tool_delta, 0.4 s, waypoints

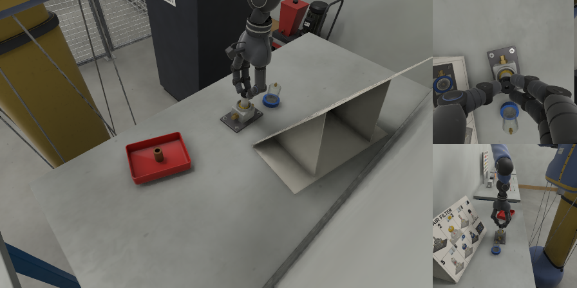R 110 469 584, 0 100 1, -45 -1 89, 13, tips 0 -17 176, 15 18 178, -15 18 178. Camera 590, 3 78 62, 100 -4 0

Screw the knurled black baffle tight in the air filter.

R502502499501499592487t500519491i500484493m500485494
